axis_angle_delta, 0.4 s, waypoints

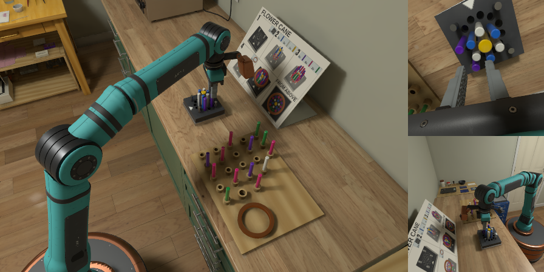R 676 441 115, 0 0 -100, 0 100 0, 28. Camera 444 -363 861, 15 62 -77, 97 -24 0

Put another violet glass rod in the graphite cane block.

position: 4.6 -13.4 1.4; rotation: 0.75 -0.65 -0.08 0.1
